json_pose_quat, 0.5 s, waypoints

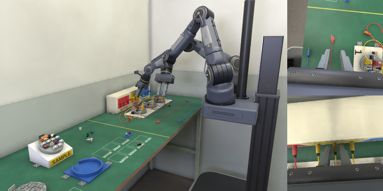R 674 12 80, 45 0 -89, 1 -100 0, 22. L 392 199 160, 0 46 -89, 100 0 0, 26. Base. Camera -172 1400 483, 48 -84 -24, -87 -49 -1
{"right": {"position": [0.674, 0.012, 0.080], "rotation": [0.001, 0.972, 0.005, 0.234], "gripper": 0.022}, "left": {"position": [0.392, 0.199, 0.160], "rotation": [0.165, -0.687, -0.688, -0.166], "gripper": 0.026}, "base": [0.000, 0.000, 0.000]}

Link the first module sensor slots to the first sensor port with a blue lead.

{"right": {"position": [0.655, 0.011, 0.121]}, "left": {"position": [0.392, 0.180, 0.117]}}
